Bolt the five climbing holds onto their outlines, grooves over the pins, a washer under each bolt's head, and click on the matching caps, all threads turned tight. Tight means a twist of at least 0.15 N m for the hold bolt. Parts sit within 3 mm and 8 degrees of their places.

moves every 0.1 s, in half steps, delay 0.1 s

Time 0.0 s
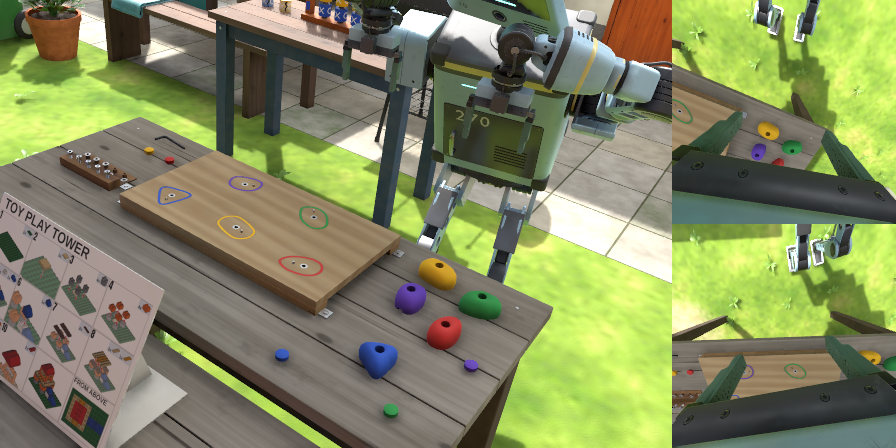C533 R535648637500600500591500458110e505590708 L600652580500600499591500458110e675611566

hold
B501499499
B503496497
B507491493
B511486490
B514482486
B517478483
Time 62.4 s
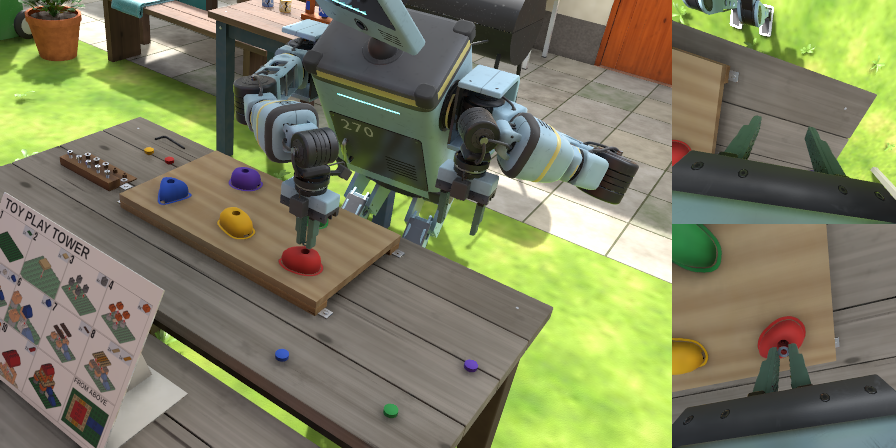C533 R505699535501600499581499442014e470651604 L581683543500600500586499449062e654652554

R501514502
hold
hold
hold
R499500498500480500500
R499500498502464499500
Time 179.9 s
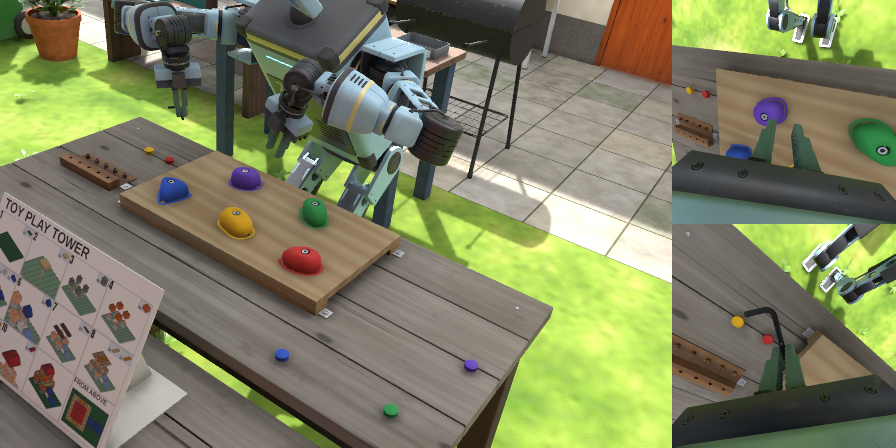C533 R421688656514599492598488515006e373649723 L475683614469591527568541440022e562653578

R533496425483558457500 L389494569522500530500e428526492
R534500427486556454500 L402496564521500526500e432528496
R534498427491554450500 L417496552519500522500e446528500
R532496427495550448500 L436496540515498518500
R528496435497544454500 L456498526510498513500
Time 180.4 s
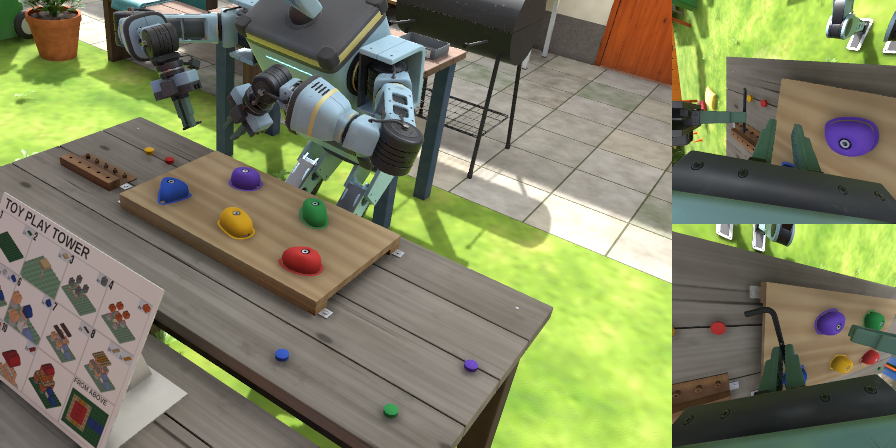C533 R429686638540587469584452473006e373655722 L451682630451577542557564449022e547658577

R524498446496536461500 L474498516505500509500
R518498463495526472500 L488498507
R508498477498516484500
R503498490499506492500
hold
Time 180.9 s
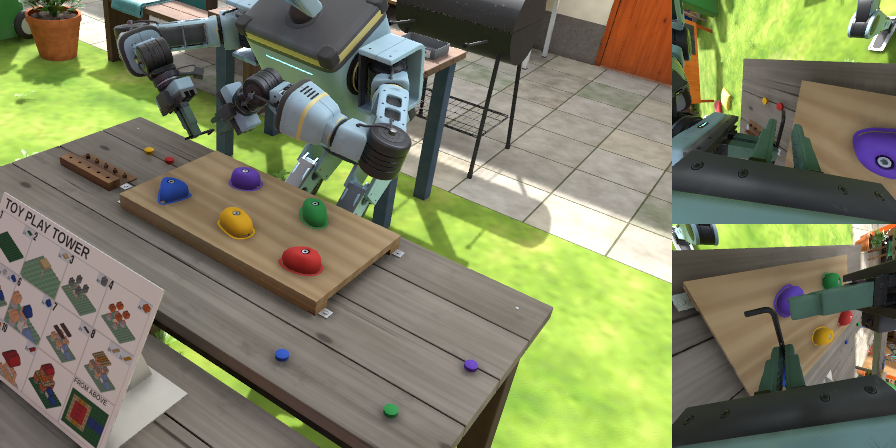C533 R434685625554571454554429454006e374663719 L445682634446571546553570452022e543661578

R500502500500500500500
hold
L499502503
L492510507
L484520513
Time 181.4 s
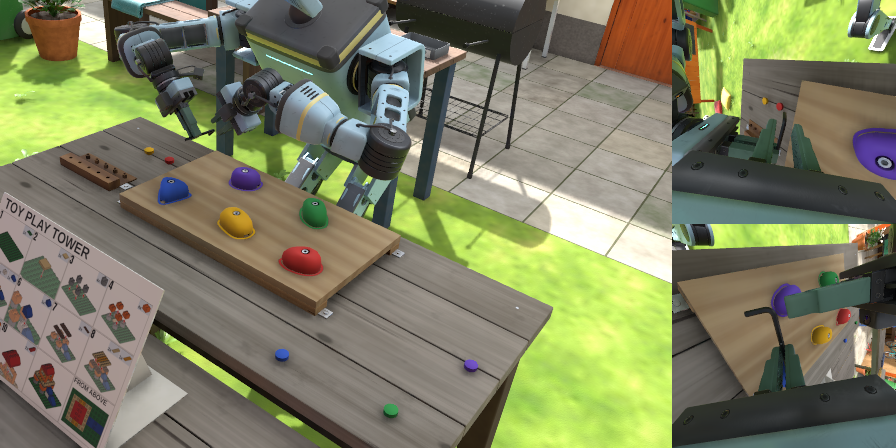C533 R435685625554570454553429454006e374663719 L444682634446571546553570452022e543661578

L481526516
L482524515
L489514511
L495504504500500500478
hold
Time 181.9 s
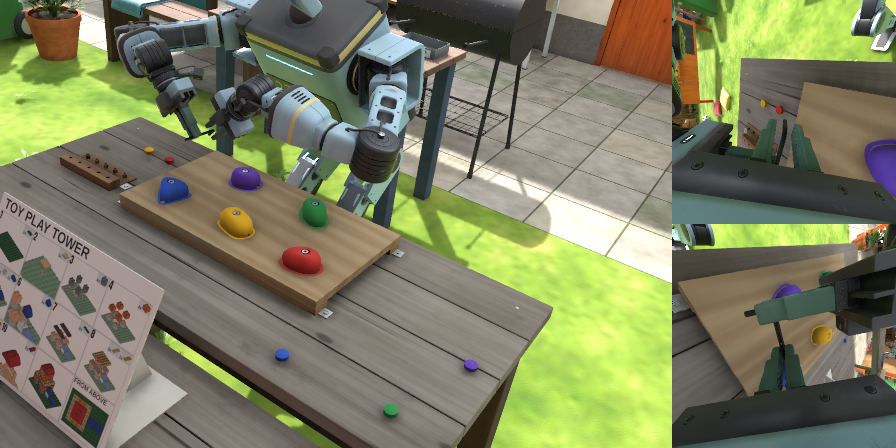C533 R435685625554570454553429454006e374663719 L440687637446571546553570452022e538663578

hold
hold
L500500500
hold
R500500500500500500516
hold
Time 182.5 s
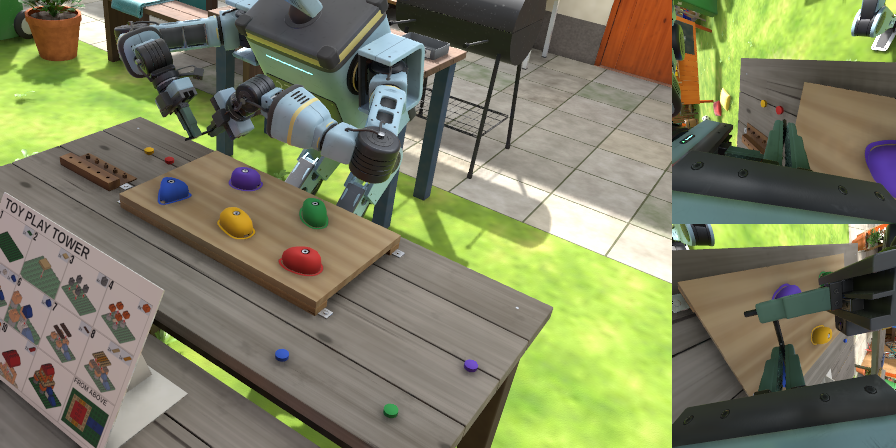C533 R435685625554570454553429454014e374663719 L440687637447571546553570452005e538663578

hold
hold
R495496504
R471472531503500503500
R445450562505500507500 L503498497497500499500
R430464591513500516503 L519492482489498487500
